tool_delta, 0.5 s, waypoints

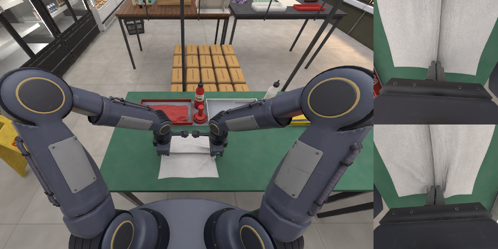R 120 632 325, 0 100 0, 1 0 100, 2. L -92 632 329, 1 100 0, -2 0 -100, 2. Base. Head 0 52. Camera 648, 0 79 61, 100 0 0

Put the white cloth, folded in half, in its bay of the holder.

R481518349488500500500 L521482349512499499501 B500500500 E499500
